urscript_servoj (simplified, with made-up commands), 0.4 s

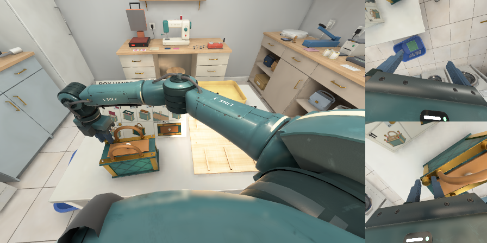R joints 82 -6 -90 54 -97 86 101, 520 74 149, 0 0 -100, -65 -76 0, 27. L joints 131 54 -113 79 -69 105 -120, 475 377 426, 0 0 -100, -61 79 0, 110. Torso joints 467. Base. Head -29 46. Camera 100 -39 576, 61 -34 -72, -49 -87 0
right: servoj([1.4329, -0.1062, -1.5668, 0.9386, -1.6940, 1.5017, 1.7549])
right: rq_move(191)
left: servoj([2.2945, 0.9455, -1.9756, 1.3712, -1.2074, 1.8411, -2.0900])
left: rq_move(0)
set_torso([0.467])
set_base([0.000, 0.000, 0.0000])
set_head([-0.5096, 0.8013])

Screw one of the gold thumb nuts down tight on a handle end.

right: servoj([1.4487, -0.1134, -1.5941, 0.9277, -1.6662, 1.4944, 0.7742])
set_head([-0.5078, 0.8010])
